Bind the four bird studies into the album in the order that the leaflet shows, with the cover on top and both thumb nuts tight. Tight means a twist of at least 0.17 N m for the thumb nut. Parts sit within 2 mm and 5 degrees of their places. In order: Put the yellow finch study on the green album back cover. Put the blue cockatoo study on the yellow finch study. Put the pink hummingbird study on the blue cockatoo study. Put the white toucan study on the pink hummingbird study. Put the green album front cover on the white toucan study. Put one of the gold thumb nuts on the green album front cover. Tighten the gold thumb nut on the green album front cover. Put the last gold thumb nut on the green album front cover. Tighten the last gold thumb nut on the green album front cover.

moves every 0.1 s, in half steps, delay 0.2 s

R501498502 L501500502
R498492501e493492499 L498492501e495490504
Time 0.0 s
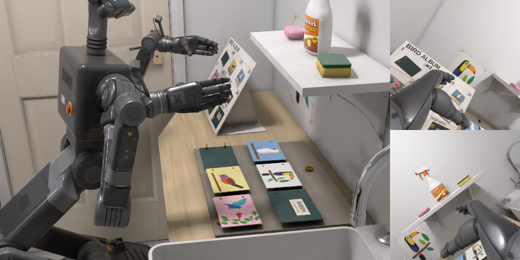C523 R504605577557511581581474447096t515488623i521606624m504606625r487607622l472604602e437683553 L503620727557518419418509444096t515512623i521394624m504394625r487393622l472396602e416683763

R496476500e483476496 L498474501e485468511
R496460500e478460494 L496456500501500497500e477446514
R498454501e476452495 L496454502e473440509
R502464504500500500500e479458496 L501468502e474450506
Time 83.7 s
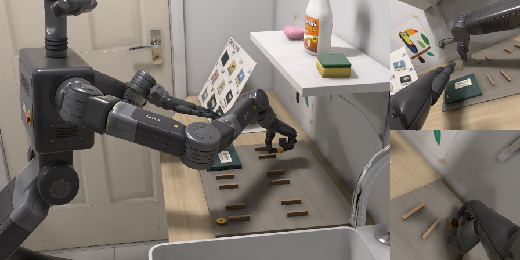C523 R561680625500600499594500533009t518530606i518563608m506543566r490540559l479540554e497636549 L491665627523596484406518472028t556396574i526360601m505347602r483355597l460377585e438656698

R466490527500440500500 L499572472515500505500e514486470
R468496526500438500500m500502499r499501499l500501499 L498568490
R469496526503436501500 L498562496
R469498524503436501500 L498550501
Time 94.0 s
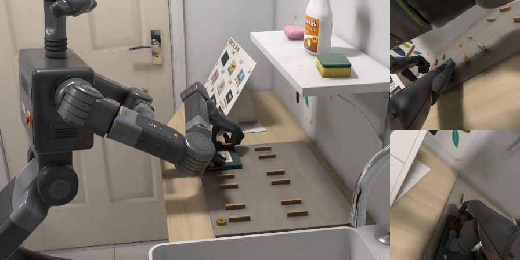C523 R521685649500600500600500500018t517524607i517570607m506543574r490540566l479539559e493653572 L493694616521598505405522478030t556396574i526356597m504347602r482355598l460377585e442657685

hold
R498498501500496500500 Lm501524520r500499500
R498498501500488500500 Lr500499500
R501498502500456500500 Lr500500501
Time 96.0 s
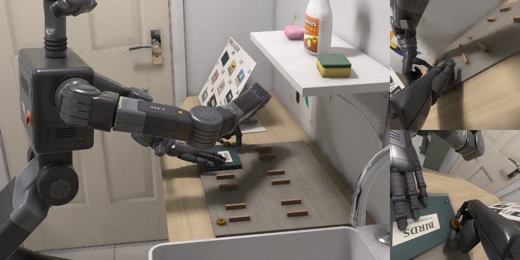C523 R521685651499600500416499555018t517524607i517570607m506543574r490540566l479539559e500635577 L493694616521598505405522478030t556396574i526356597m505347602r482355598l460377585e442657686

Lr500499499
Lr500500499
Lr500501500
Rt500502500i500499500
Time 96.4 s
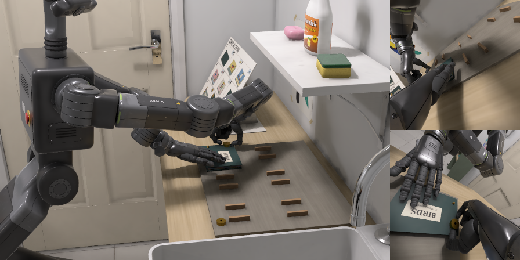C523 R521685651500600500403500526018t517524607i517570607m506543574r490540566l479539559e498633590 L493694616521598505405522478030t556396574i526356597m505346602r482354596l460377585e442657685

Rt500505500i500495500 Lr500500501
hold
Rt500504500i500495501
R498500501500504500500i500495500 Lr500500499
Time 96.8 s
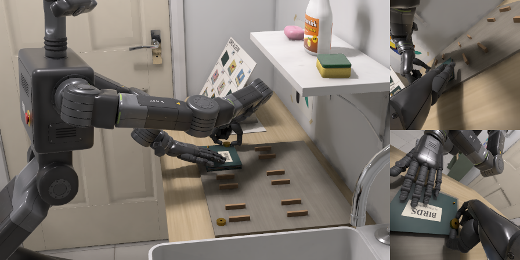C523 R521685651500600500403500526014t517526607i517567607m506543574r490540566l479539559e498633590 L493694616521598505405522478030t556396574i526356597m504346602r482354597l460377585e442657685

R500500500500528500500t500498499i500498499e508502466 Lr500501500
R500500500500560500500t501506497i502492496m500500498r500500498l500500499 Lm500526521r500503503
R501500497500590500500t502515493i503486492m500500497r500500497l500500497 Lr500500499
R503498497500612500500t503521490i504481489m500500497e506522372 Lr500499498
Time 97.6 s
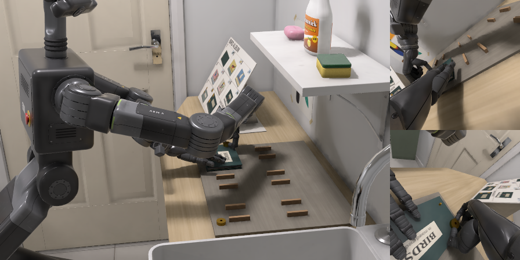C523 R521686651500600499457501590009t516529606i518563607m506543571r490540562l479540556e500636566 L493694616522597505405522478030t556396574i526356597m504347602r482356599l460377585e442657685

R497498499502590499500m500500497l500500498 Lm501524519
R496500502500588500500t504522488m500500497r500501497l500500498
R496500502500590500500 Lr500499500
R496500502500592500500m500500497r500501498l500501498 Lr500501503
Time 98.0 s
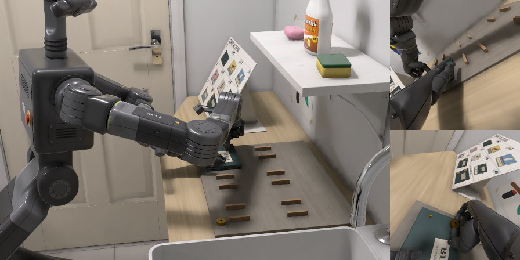C523 R521685650500600500520500598008t516530607i518563608m506543567r490540559l479540553e498635552 L493694616521598505405522478030t556396574i526356597m504347602r482356596l460377585e442657686

R496500502500598500500
R496500502500608500500 Lr500501501
R497500503500614500500m500501499r500501499
R497500503498612501500
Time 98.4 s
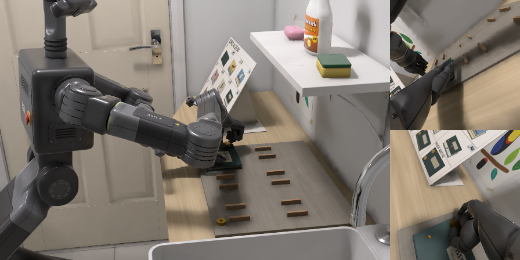C523 R521685650500600500576500565008t516530607i518563608m506543564r490541557l478541551e498637553 L493694616521598505405522478030t556396574i526356597m504347602r482355598l460377585e442657686

R498500505497588499500
R498500505497548499500m500501500r499502499
Re499496520
hold
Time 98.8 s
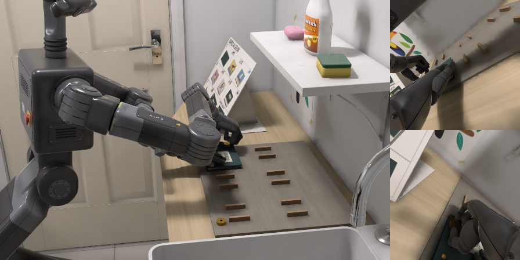C523 R521685649500600501600500503009t516530607i518563608m506544563r490542556l478541551e497643568 L493694616521598505405522478030t556396574i526356597m504347602r482355597l460377585e442657686

Lm501524520
R499498503500500500500
Lm501524521
Lm501525521
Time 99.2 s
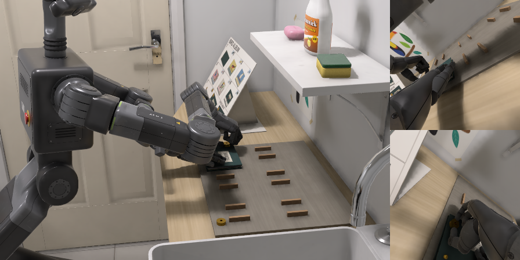C523 R521685649500600501600500500009t516530607i518563608m506545563r490543556l478542551e497643570 L493694616521598505405522478030t556396574i526356597m504346601r482355597l460377585e442657685

Lr500501501
R499498503500500500500 Lm501524521r500500501
hold
Lm501524520
Lm501523520
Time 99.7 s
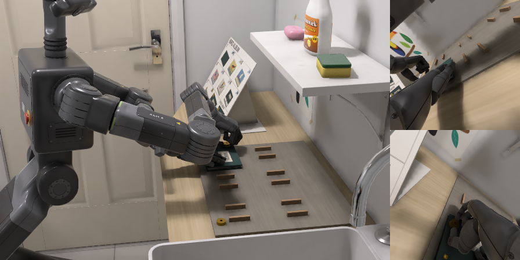C523 R521685649501600501600499500009t516530607i518563608m506545563r490543556l478542551e497643570 L493694616521598505405522478030t556396574i526356597m504346602r482355597l460377585e442657685

Rt505522489i505480488 Lm501524520r500500499
R499500503498498501500t502511495i502489495 Lm501523519r500499498
R500500504498494501500t500499500i500499500 Lr500499499
R502498506498470501500i500501500 Lm501524519r500501500
R502498506498434501500t500498500i500502500 Lm501525520
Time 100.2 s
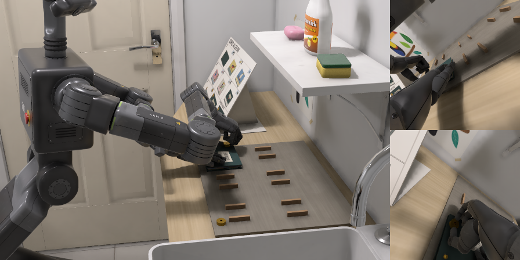C523 R521685649500600501600500501009t517530607i518563608m506545563r490543556l478542551e497643570 L493694616521598505405522478030t556396574i526356597m504346602r482355597l460377585e442657685

R502498504498404501500t500498500i500502500e503474423 Lr500501501
R503496501500388500500t500497499i500503499 Lm501525520r500501501
R503496501502386499500t499494500i499505499m500499505r500499502l500499503e501462430 Lr500500501
R503498501502398499500t500496499m500498507r500498506
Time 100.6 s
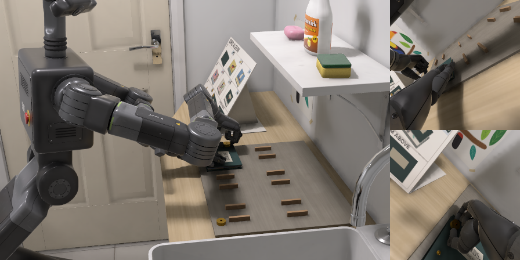C523 R521685650500600500595500530013t516527607i517565609m506545563r490543556l478542551e498641562 L493694616521598505405522478030t556396574i526356597m504346601r482355597l460377585e442657685

R501498502502408499500t501499500m500498508r500498504l501498506
R501498502503412501500m500500506r501497504
R501498502501412502500m500500504r501498504l500500503 Lm501525520
R503498501500414500500t500501500l500500502
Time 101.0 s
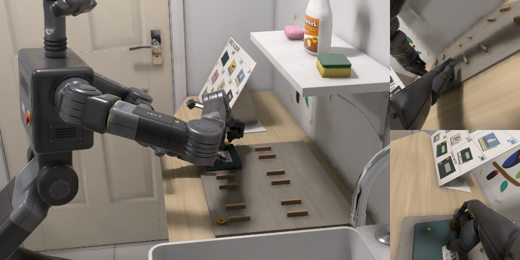C523 R521685650500600499543501590019t516523606i517570608m506543569r490541560l478540555e498634552 L493694616521598505405522478030t556396574i526356597m504347602r482355597l460377585e442657686

R502498504500410500500m500500502r500500502l500500502
R499500503500404500500r499501502
R497500503501396502500 Lr501500500
R497500503500388500500e506492608
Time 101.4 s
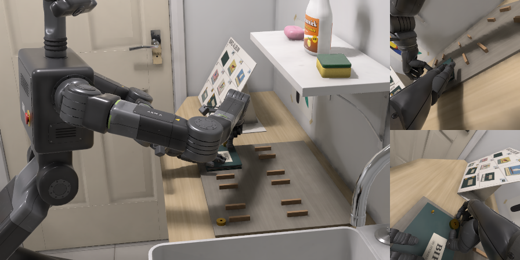C523 R521685651500600499484501599018t517524607i517570608m506543574r491539564l478539558e499634557 L493694616521598505405522478030t556396574i526356597m504347602r482355597l460377585e442657685

R495500504500384500500 Lm501525521
R494502502500388500500r500500501e493468629
R496500502500412500500
R500498500499454498500
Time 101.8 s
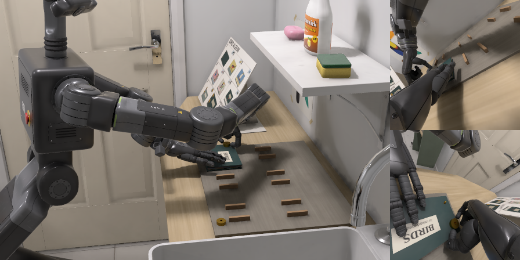C523 R521685651500600500421500561018t517524607i517570608m506543574r490540565l478539559e500634577 L493694616521598505405522478030t556396574i526356597m505347602r483355597l460377585e442657685

R499500498497484499500 Lr499500500
Lm500526521
hold
R500498500t500502500i500498500
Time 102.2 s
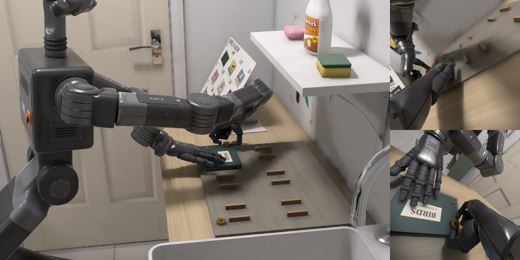C523 R520685651499600501403499525017t517524607i517570608m506543574r490540566l478539559e498630590 L493694616521598505405522478030t556396574i526356597m505346602r483355597l460377585e442657685

Rt501505500i501495500
hold
R498498501500502500500t500503500i500495500
R498498501500506500500i500495500
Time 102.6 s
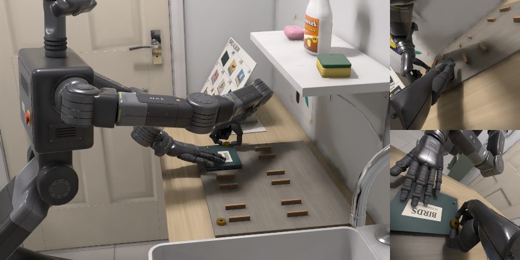C523 R521685651500600500403500525013t517527607i517567608m506543574r490540566l478539559e498630591 L493694616521598505405522478030t556396574i526356597m504346602r482355597l460377585e442657685

R500500500500532500500t499499499i500498499
R502500499499562498500t501509496i502490495m500500498r500501498l501500499
R503500497499594498500t502517491i503484490m500500497r500500497l501500497e514516386 Lm500526520
R503498497500614500500t503520490i504481489m500500497
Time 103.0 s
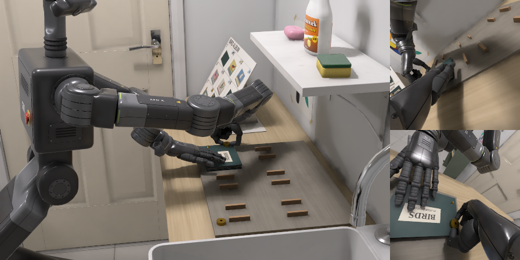C523 R521686651500600500408500539011t517528606i518564608m506543574r490540566l478539559e499631588 L493694616521598505405522478030t556396574i526356597m505346602r482355597l460377585e442657685

R501498497503616501500t502521489i504479488m500500497r500500497
R499498498503608501500t502522489m500500497r500500497l501500498e494494396
R497498499503600501500m500500497l501500498
R497498499502592499500i504478487m500500497r500500497l500500498
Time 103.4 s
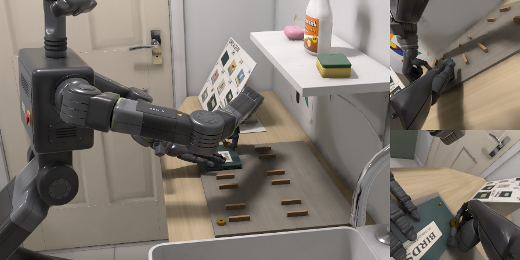C523 R522686651500600499458501591009t518530606i518564608m506543571r490540563l479539556e500634565 L493694616521598505405522478030t556396574i526356597m504347602r482355597l460377585e442657685

R496500500502586499500m500500497l500500498 Lm501526521
R496500500500584500500e495500476
R496500500501582502500t502522487m500500497r500501497l500501498
R496500502500584500500 Lm501526521
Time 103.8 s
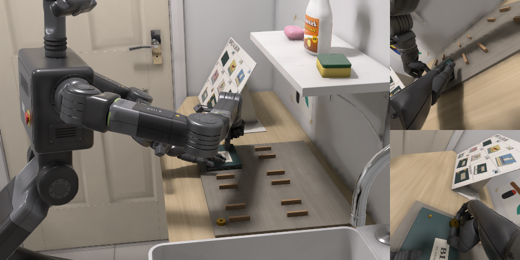C523 R522685650500600500520500598009t518530607i518563608m506543567r490540560l479540554e499630552 L493694616521598505405522478030t556396574i526356597m504347602r482355597l460377585e442657686

R494500502500590500500
R494500502500602500500m500501498r500501499l500501499
R495500504500612500500e506524571
R495500504497614499500
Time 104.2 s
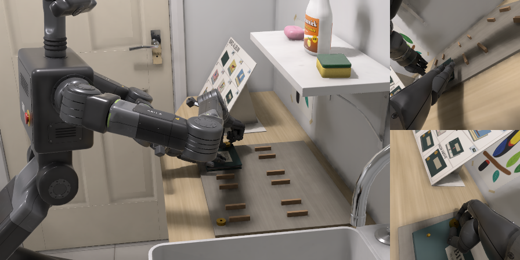C523 R521685650499600500573500569009t518530607i518563608m507544564r490541557l478541552e499633553 L493694616521598505405522478030t556396574i526356597m504347602r482355597l460377585e442657686

R496500506497598499500r500501499l500501499
R498500505499558498500
R500500504499522498500
R500500504 Lm501526521
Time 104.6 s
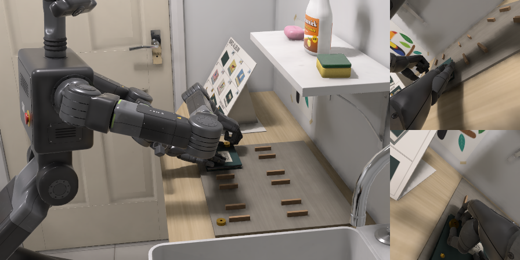C523 R521685649500600500600500505009t518530607i518563608m507544563r490542556l478542551e499638567 L493694616521598505405522478030t556396574i526356597m504346602r482355597l460377585e442657686

hold
R501500502500500500500 Lm501525521
hold
hold
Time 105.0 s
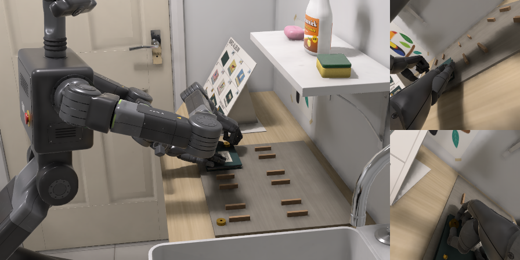C523 R521685649501600500600499501009t518530607i518563608m507544563r490542556l478542551e499639570 L493694616521598505405522478030t556396574i526356597m504346602r482355597l460377585e442657685

hold
hold
R501500502
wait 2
Lm501526521
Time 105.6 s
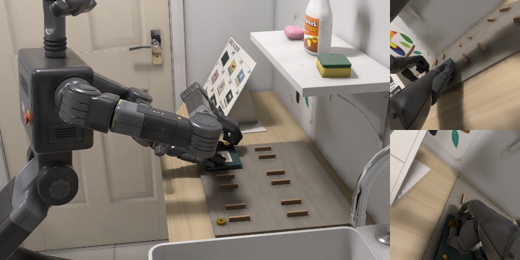C523 R521685649501600501600499500009t519530607i518563608m507544563r490542556l478542551e499639570 L493694616521598505405522478030t556396574i526356597m504346602r482355597l460377585e442657685

Rt500514494i503486493r500501500
R500500506498496501500t500502499i501497499r500501500
R500500506498480501500t500499500i500501500r500499500
R501498508498446501500t500498500i499502500r500499500
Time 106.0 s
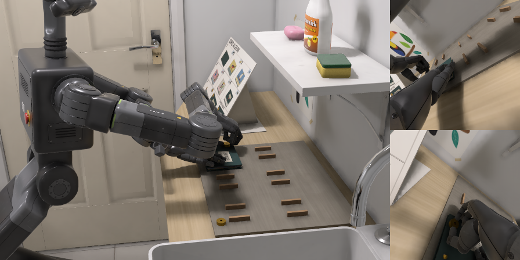C523 R521685649501600501600499501009t519530607i518563608m507544563r490542556l478542551e499639569 L493694616521598505405522478030t556396574i526356597m504346602r482355597l460377585e442657685

R502496506498414501500t500497500i499502500
R503496501500392500500t500497501i499503500e499472418
R502496499502388499500t499495500i499505500m500499503r500499502l500499502e499462425
R503496501502396499500m500500506r500499506l500499503
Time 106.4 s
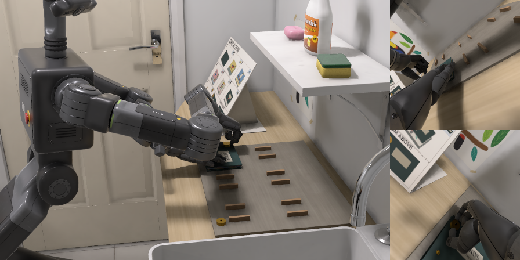C523 R521685650500600499591501541013t519527607i517565608m507544563r490542556l478542551e499637563 L493694616521598505405522478030t556396574i526356597m504346602r482355597l460377585e442657685

R502498504503406501500t499498499i500503499m500500507l501498506
R502498504503414501500i500501499m500500506l500499503
R501498502502416499500t499501499m500500505r500500502l501498504 Lm502526521
R501498502500418500500m500500504r500500502l501498503
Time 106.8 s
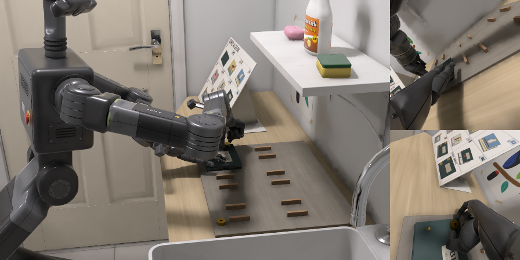C523 R521685650500600500543501590019t518523607i517570608m507544569r491541561l478540555e499631552 L493694616521598505405522478030t556396574i526356597m504346602r482355597l460377585e442657685

R500498504500416500500l501499503
R500500504500408500500r499500502e509504553
R497500503500402500500r499500502 Lm501527521
R497498503500394500500l500500501
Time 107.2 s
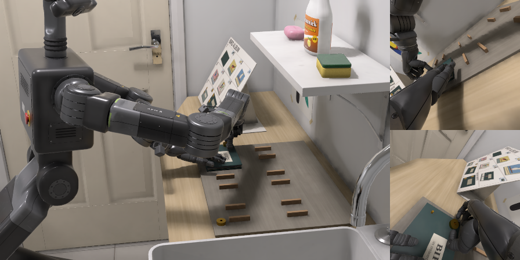C523 R521685651500600499486501599018t517524606i517570608m506544574r491541564l479539558e499631555 L493694616521598505405522478030t556396574i526356597m504346602r482355597l460377585e442657685

R497500503500384500500
R497502503501384502500r500500501e493488630
R494502502500394500500
R496500502500430500500
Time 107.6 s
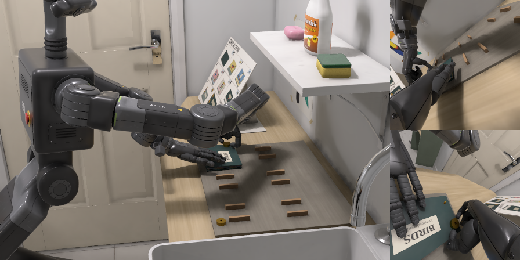C523 R521685651500600500422500562018t517524606i517570608m506544574r490540565l479539560e501632572 L493694616522598505405522478030t556396574i526356597m504347602r482355597l460377585e442657685

R498498501497468499500 Lm501526520
hold
hold
hold
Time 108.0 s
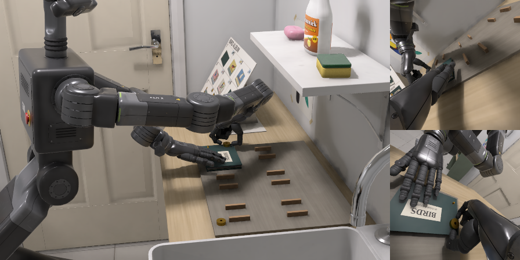C523 R521685651499600500403499525018t517524606i517570608m506544574r490540566l479539560e499630590 L493694616522598505405522478030t556396574i526356597m505347602r482355597l460377585e442657685

Rt501504500i501496500 Lm501525520
Rt501505500i501495500
hold
R499500498500508500500i500495500
R499500498500534500500i499500500
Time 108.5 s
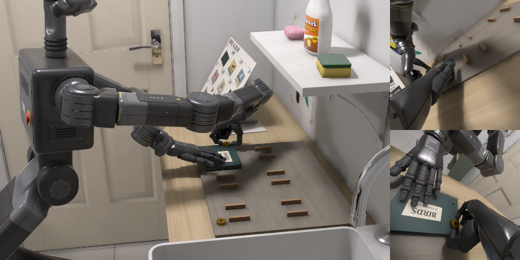C523 R521685651500600500403500526014t517526606i518567608m506544574r490540566l479539560e498629591 L493694616522598505405522478030t556396574i526356597m505347602r482355597l460377585e442657685

R501500497500566500500i500497498
R501500497500596500500t501508496i502490495m500500498r500500498l500501498e513510384
R502498499502614499500t501516492i503483490m500500497r500500497l501500497
R501496497502614499500t502519490i504481489m500500497
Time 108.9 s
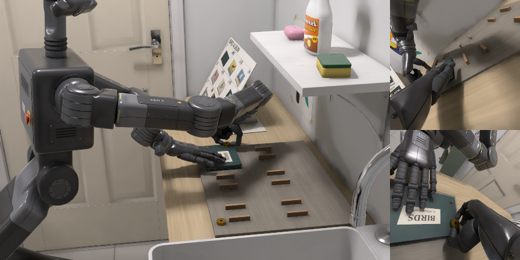C523 R521686651500600499411500546011t517528606i517565607m507544574r490540566l479539560e500631583 L493694616522598505405522478030t556396574i526356597m505347602r482355597l460377585e442657685

R501496497503606501500t502519491m500500497r500500497l501501497e498480401
R499496498503596501500t502521489i504479488m500500497r500500497l501501497
R497496499502586499500t502521489m500500497
R498498501502580499500m500500497r500501497l500500498
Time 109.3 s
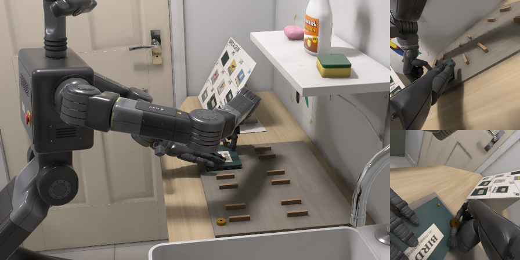C523 R521686651500600499467501595009t518530606i518564607m507544570r490540563l479539557e500630560 L493694616522598505405522478030t556396574i526356597m504347602r482355597l460377585e442657685

R496498500501578502500e493506479 Lm500524520
R496498500500582500500i503479487m500500497r500501497l500500498e491532489
R496498500500586500500
R496500502500592500500m500500497r500501498l500501498 Lm501525521
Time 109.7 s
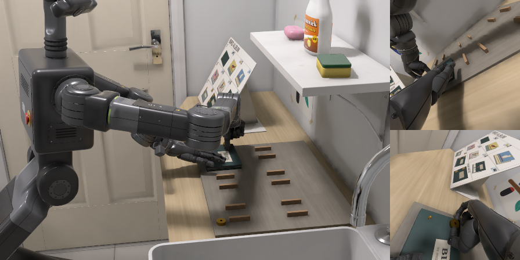C523 R522686650500600500518500598009t517530607i520563608m507544567r490541560l479540554e500626552 L493694616522598505405522478030t556396574i526356597m504347602r482355597l460377585e442657685

R496500502500604500500
R496500502497614499500
R497500503497614499500t504521488m500501499r500501499l500501499
R497500503499602498500e502520588
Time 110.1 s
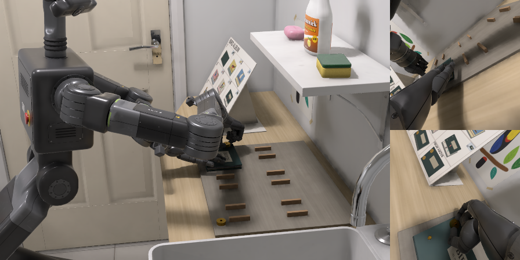C523 R521686650499600500578500563009t517530607i518563608m507544564r490542557l478541552e499633555 L493694615521598505405522478030t556396574i526356597m504346602r482355597l460377585e442657685

R499498503499564498500 Lm502525521
hold
hold
R500500500500500500500
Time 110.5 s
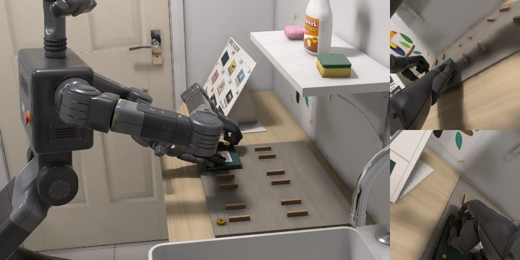C523 R521685649500600501600500503009t517530607i518563608m507545563r490543556l478542551e499637569 L493694616521598505405522478030t556396574i526356597m504346601r482355597l460377585e442657685

hold
Lm501525520
hold
hold
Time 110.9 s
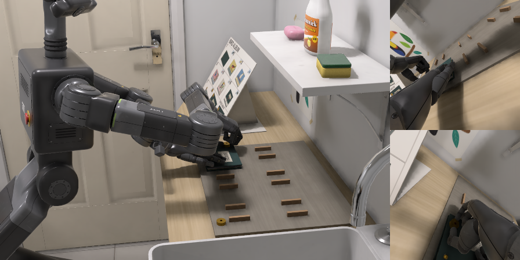C523 R521685649500600501600500501009t518530607i518563608m507545563r490543556l478542551e499637570 L493694616521598505405522478030t556396574i526356597m504346602r482355597l460377585e442657685

Lm501525520
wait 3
R502498504500498500500t502515493i503485492
R500498506498488501500t500504499i500496499
R502498506500456500500t500499500i500501500
R502496506500422500500t500498500i500502500
R502496504500398500500t501497500i500503500e499474420
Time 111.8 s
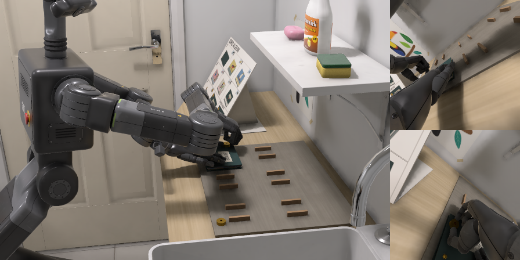C523 R521685650500600500600500507010t517529607i518563608m507545563r490543556l478542551e499637569 L493694616521598505405522478030t556396574i526356597m504347602r482355597l460377585e442657685

R501496502500388500500t500497500i500503500
R503496501502392499500t499495500i499505499m500499503r500499502l500499501e499462440
R503496501502404499500t498496499m500499507r500497503l501497503 Lm501525520
R501496502503414501500t499499499m500498507r500498506l501498505
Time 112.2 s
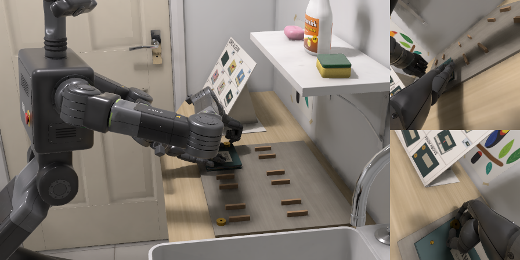C523 R521685650500600499573501569015t518526607i518567608m507545563r490543556l478542551e499633556 L493694616521598505405522478030t556396574i526356597m504347602r482355597l460377585e442657686

R501498502503418501500m500499507r500499504
R502498504503420501500m500500505r500500503l500500502
R502498504502420499500r500500502l500500503
R499498503500416500500r500500502e505512539
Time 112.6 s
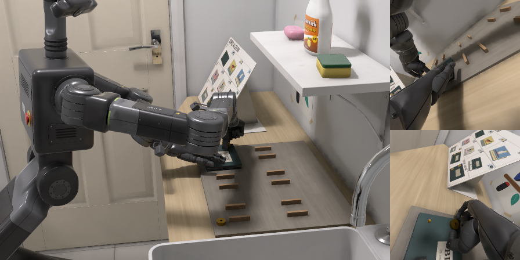C523 R521685650500600499521501598018t517524606i517570607m507543571r490540561l479539555e500628552 L493694616521598505405522478030t556396574i526356597m504347602r482355597l460377585e442657686

R499498503500408500500m500500501r500500502l500500503
R497498503500402500500r500500502e506508578
R497502503500392500500r500500502
R497502503502384499500r500500502l501500501
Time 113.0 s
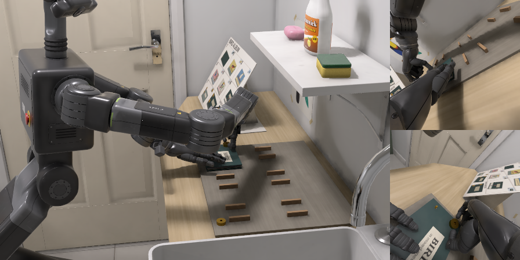C523 R521685651500600499462501592018t517524606i517570607m507543574r490540564l478539558e500630559 L493694616521598505405522478030t556396574i526356597m504347602r482355597l460377585e442657686

R495502504500386500500
R496500502500406500500e487482616
R498498501497446499500
R499498498497480499500
